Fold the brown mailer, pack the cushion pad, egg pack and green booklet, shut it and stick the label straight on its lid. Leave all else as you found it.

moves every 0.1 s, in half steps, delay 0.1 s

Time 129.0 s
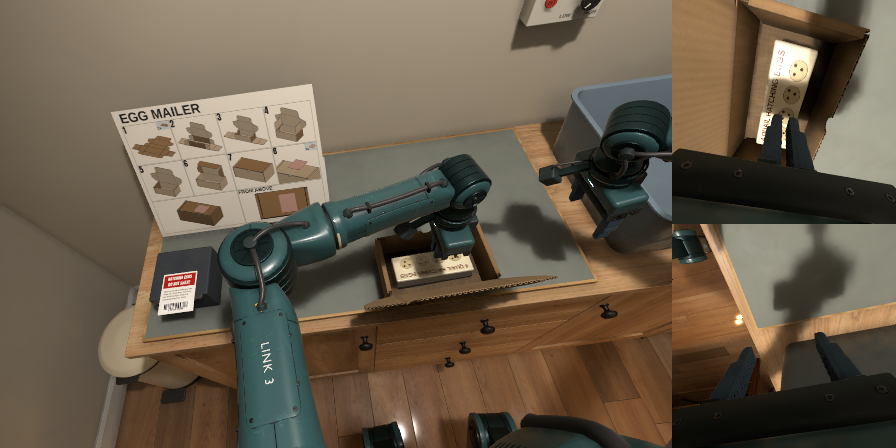C558 R604643335525597503486500599072e649573288 L538658325501600500486500599007e469597294

hold
hold
L453494517500500502540
L408488533499500506540
L383490539499500506540
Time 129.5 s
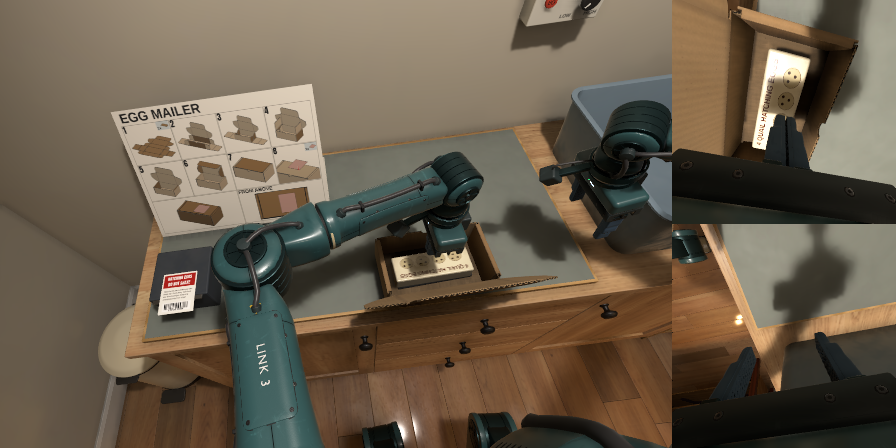C558 R604643335525597503486500599072e649573288 L529657328499600500486500599010e464596292

L385496537499502506540
L385502539499502506540e445492476
L385504539501500506540e451488476
L385504539501500508537
L385504539499500508500
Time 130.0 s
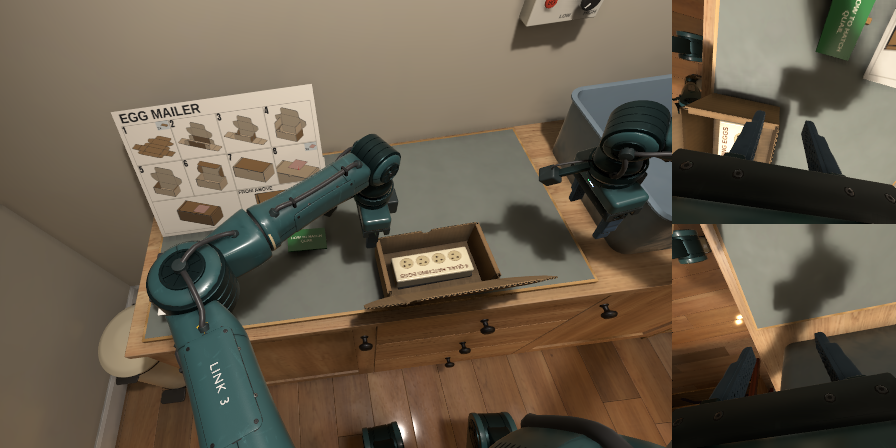C558 R604643335525597503486500599072e649573288 L499657338493600499487500599055e449595285

L385504539499500506500
L387506538499500506500
L404506532501500506500
L425504525
L459502514499500504500
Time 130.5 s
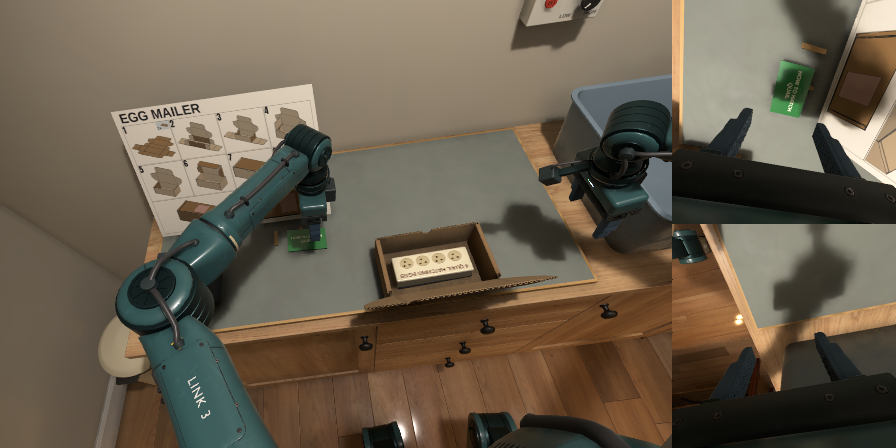C558 R604642335525597503486500599072e649573288 L472658347489599499487500599074e443596281

L485500506
hold
hold
hold
hold
L502536500500502500500e504508503
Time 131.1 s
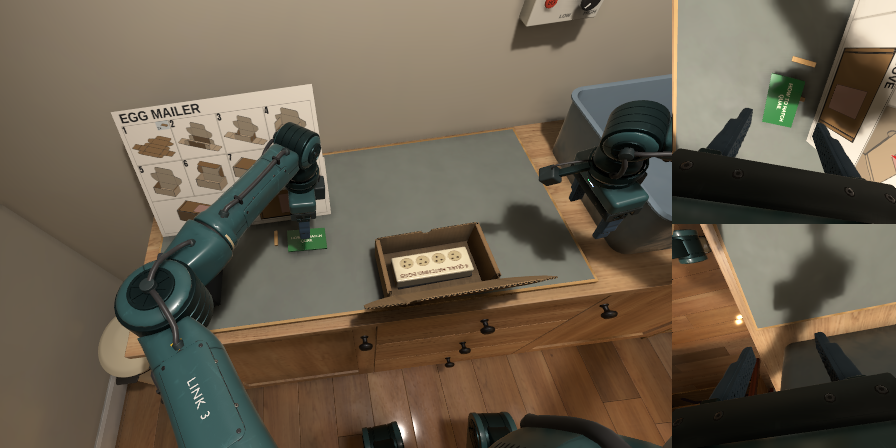C558 R604643335525597503486500599072e649573288 L470658347488599498487500599074e444596281

L502572500
L500592500
L500584502
L500562500
L502538500
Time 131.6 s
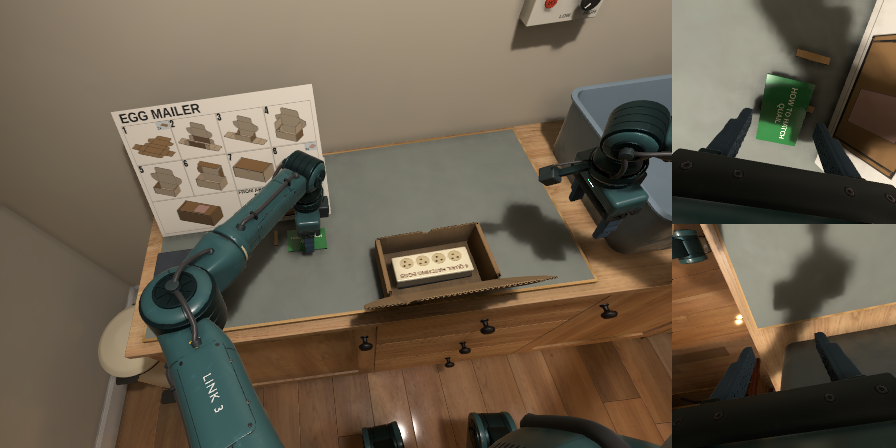C558 R604643335525597503486500599072e649573288 L471677347488599498488501599074e446604282

L500518500
hold
hold
hold
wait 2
L500500500500500500497
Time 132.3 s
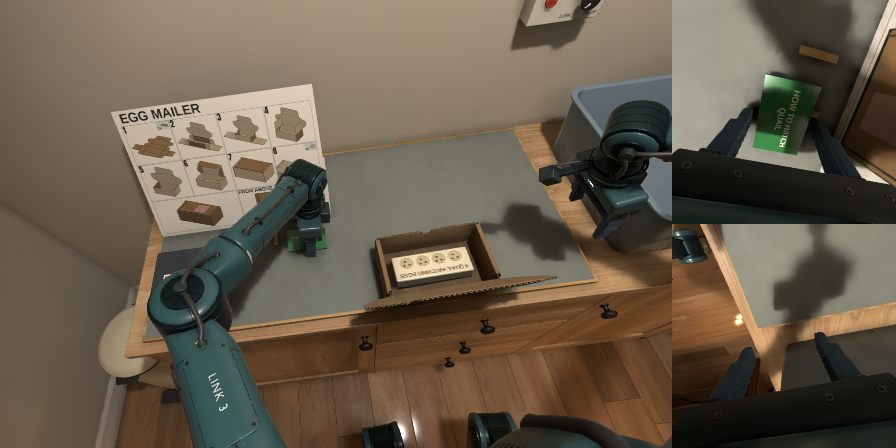C558 R604642335525597503486500599072e649573288 L471680347488599498488500599074e446605282

hold
L500500500500500500497
hold
L500500500500500500497
hold
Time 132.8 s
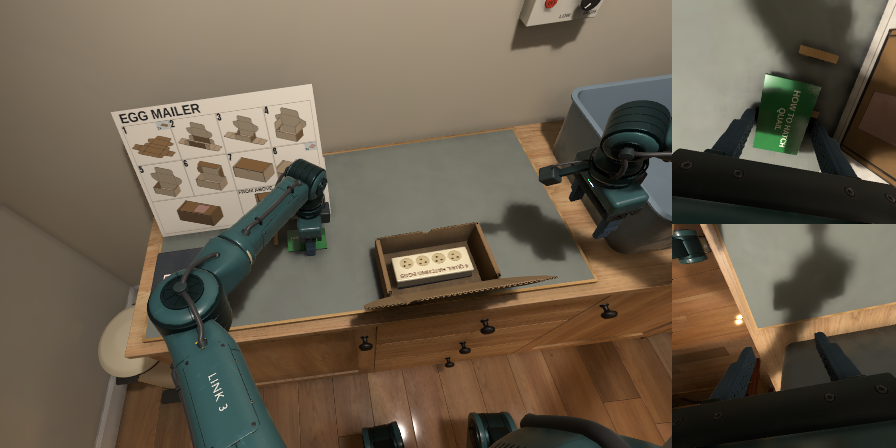C558 R604643335525597503486500599072e649573288 L471680347488599498488500599065e446605282

L500500500500500500497
hold
L500500500500500500497
hold
L500500500500500500497
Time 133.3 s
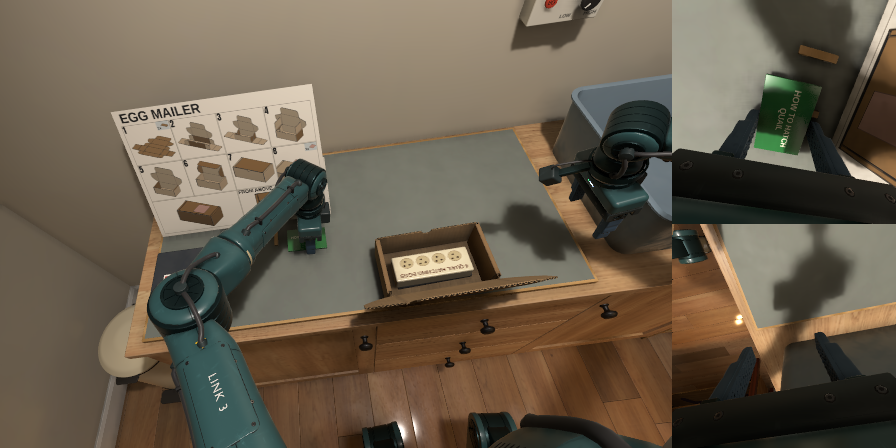C558 R604643335525597503486500599072e649573288 L471680347488599498488500599059e446605282

hold
L500500500500500500497
hold
hold
hold
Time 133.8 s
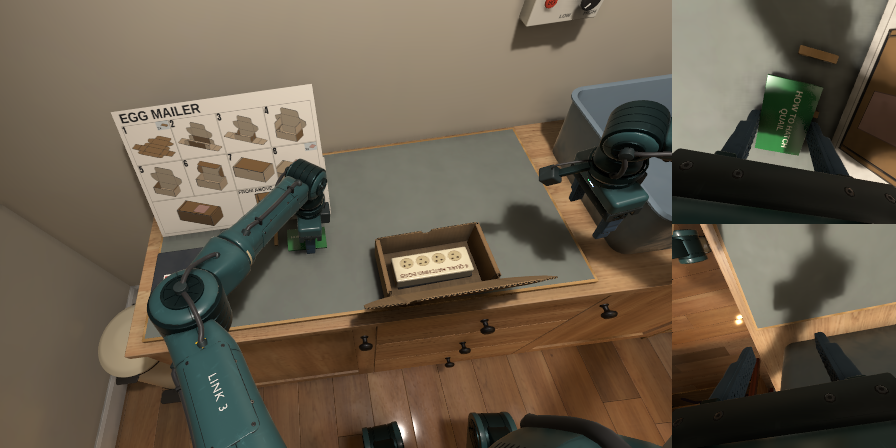C558 R604642335525597503486500599072e649573288 L471680347488599498488500599056e446605282

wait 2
L500486500
L502466500
L513430496e490464499
L530404490500500498500e490450499
L558400480501500496500
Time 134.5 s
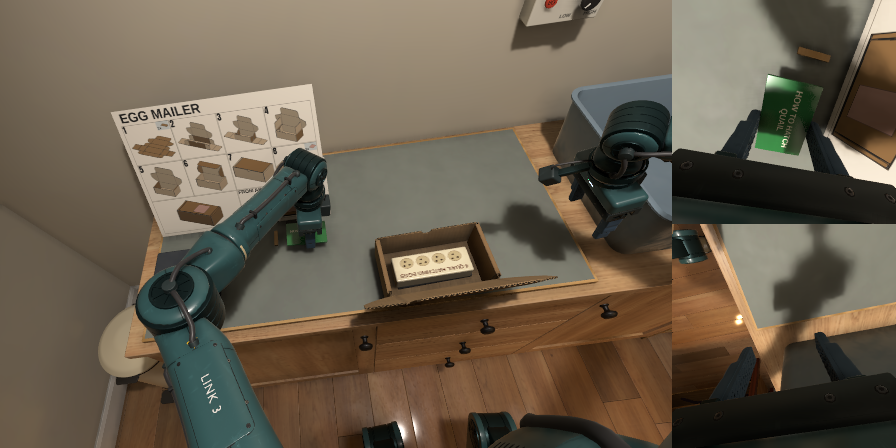C558 R604642335525597503486500599072e649573288 L473667347488599499488500599056e445599282

L581418472501500496500
L602444467501500494500
L613464464499500494500
L617480461499498494500e537490524
L619490461501498494500e545494527
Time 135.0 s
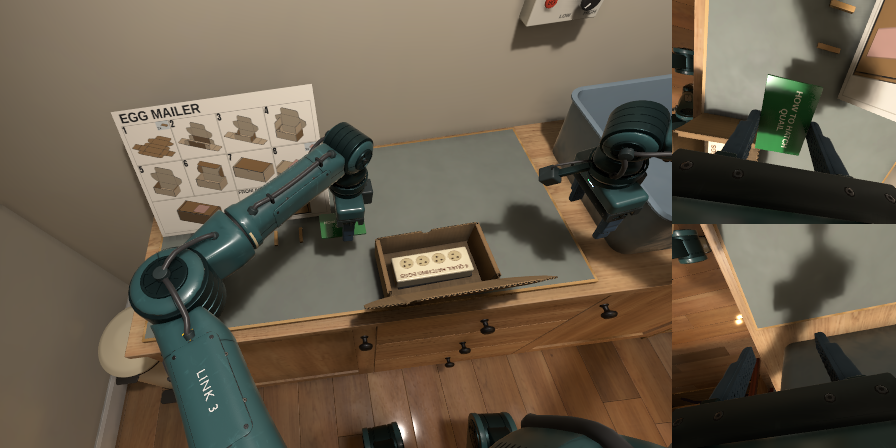C558 R604642335525597503486500599072e649572288 L499653338493600499488500599056e450593286

L619498461501498494500e550500528
L621504460499500492500e557506527
L621508460499500492500e561506525
L615514461499500494500
L594524470501500494500
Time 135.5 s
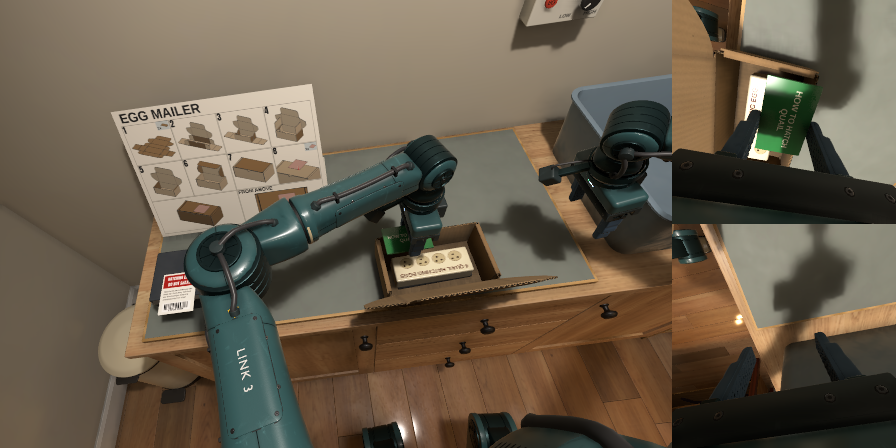C558 R604643335525597503486500599072e649572288 L530654328498600500487500599056e465594292

L566530480
L534522489
hold
hold
L498500500
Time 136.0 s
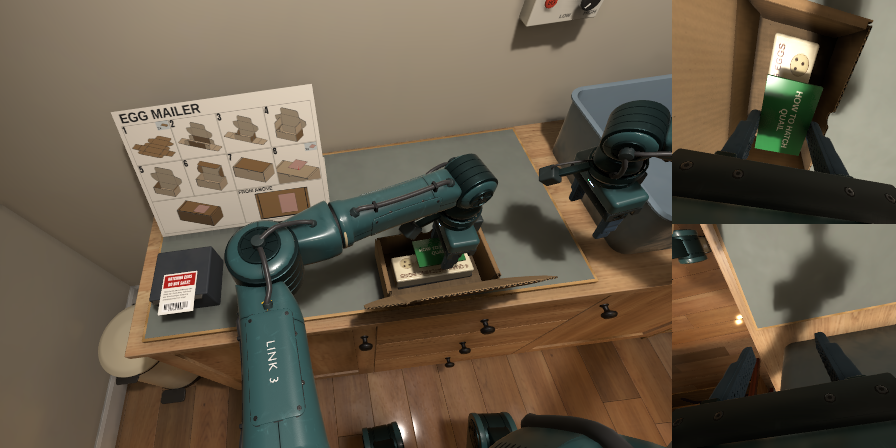C558 R604642335525597503486500599072e649572288 L540658325500600500487500599056e471597294

L500506500
L500534502
L499562504
L500558502
L500534502
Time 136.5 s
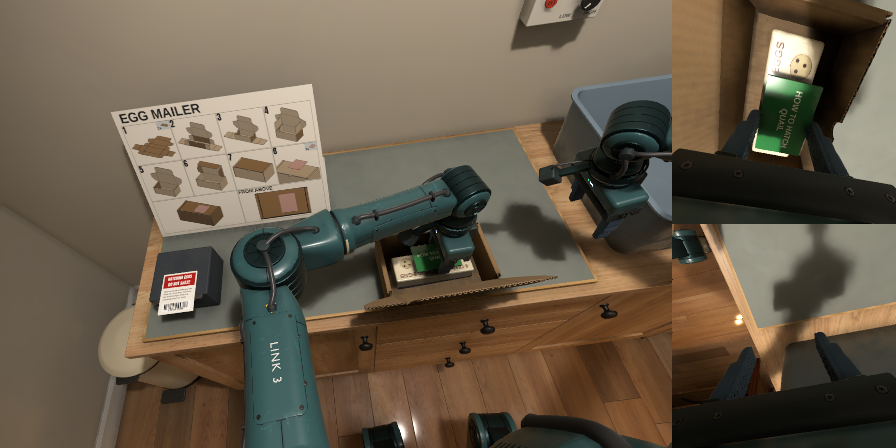C558 R604643335525597503486500599072e649572288 L539668326500600500487500599056e472602294

L500514502
L500506500
hold
L500504500
R497498495500498502497 L500504500500500500516
R473486466499494508500
R450472432500488514500 L500502500
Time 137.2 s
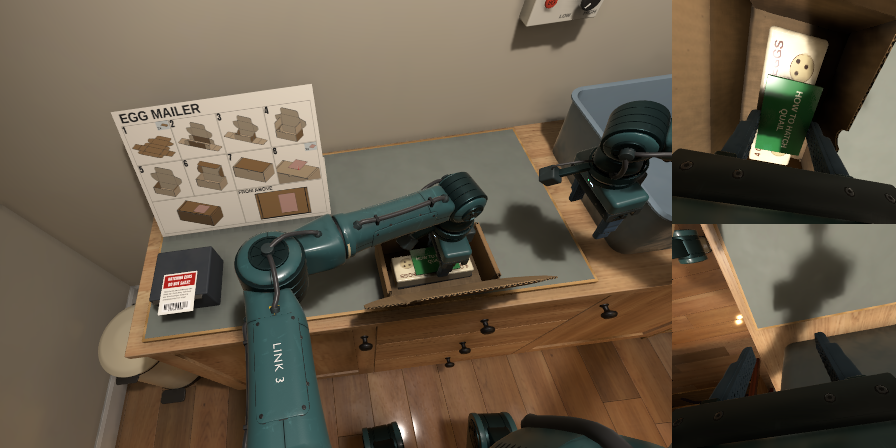C558 R603642334524597503485500599069e650572287 L540669326500600500487500599061e472603294

R434468411502484516497 L500492498
R433472407501484518500 L500476498
R431478407499484518497 L500438500e492464501
R433480409499484518500 L500404500e495442503
R441482420500486516497e494484497 L500380500
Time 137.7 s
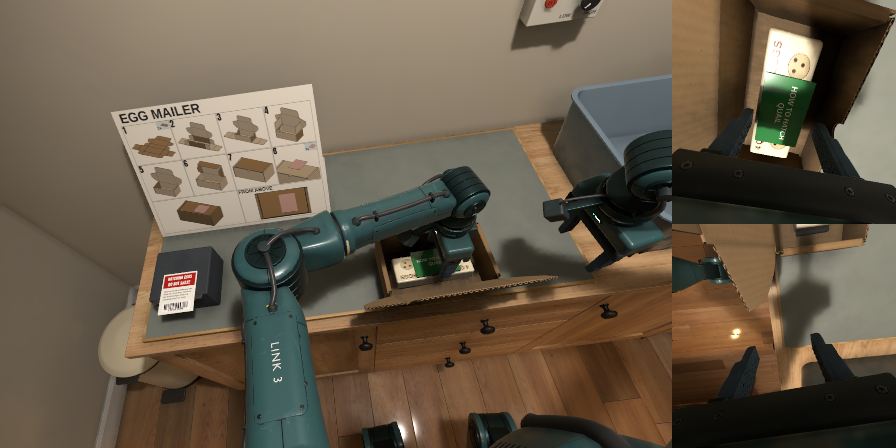C558 R586635311508600506472496596063e653569284 L540660326500600500487500599072e471596294

R455488437500490512500 L498380498500496500500
R475492466499494508497 L489400490500478498500
R492500487 L481432479498454498500
R498500500 L472462472498432498500
L467484467500420498500
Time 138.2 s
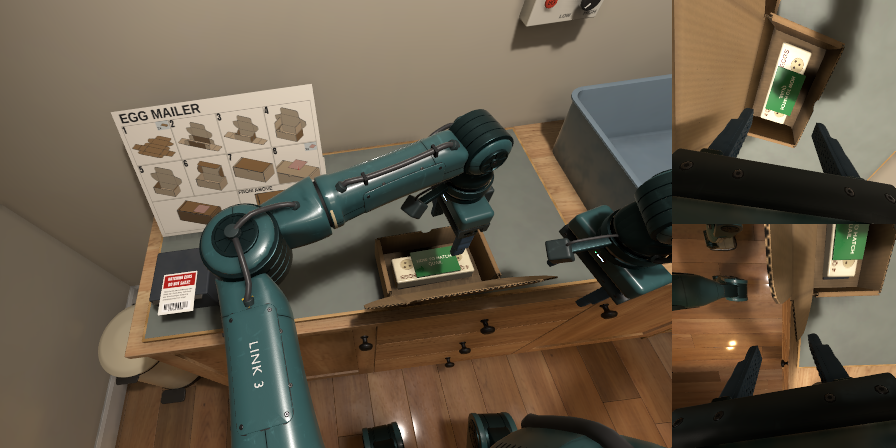C558 R578633300499600507466494594057e652568284 L537635323501600500465500594072e466585292

L465496462500414498500
L465498462499412496500e454492481
R500500500500500500503 L465498464499412496500
L463498464501412496500
R500500500500500500497 L465498464501412496500
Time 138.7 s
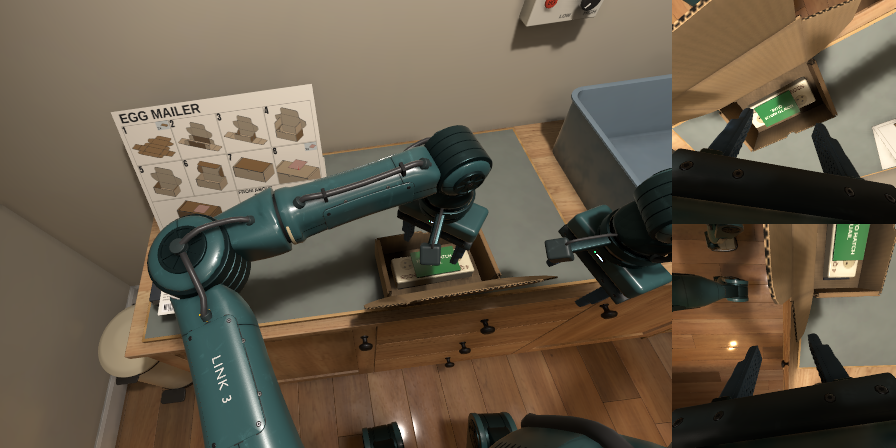C558 R578633300499600506466494594060e652568284 L528634313503600503409501542072e454584287

L465498464499412496500
L465500464498414498500e461490476
L463500464498414498500e463486474
L463500464501412496500
L463500462501412496500
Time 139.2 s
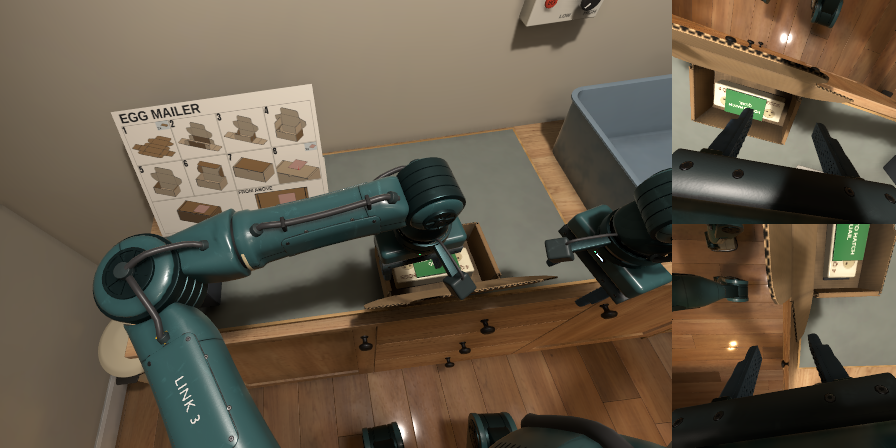C558 R578633300499600506466494594057e652568284 L518633304502600506406504466072e443582280

R500500500500500498503 L463500462499412496500
L463500464499412496500
R500500500500500500497 L463500464499412496500
L465500464500414498500e468486469
L470500469500426498500
